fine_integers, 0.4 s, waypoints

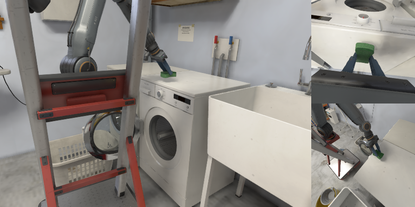R 261 -609 917, 4 -62 -78, 100 5 1, 46. Camera -903 177 1167, 81 -49 -32, -50 -86 3
26113,-60929,91710,17809,18738,-6125,4619

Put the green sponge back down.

25722,-66811,89288,17564,18744,-6200,4434
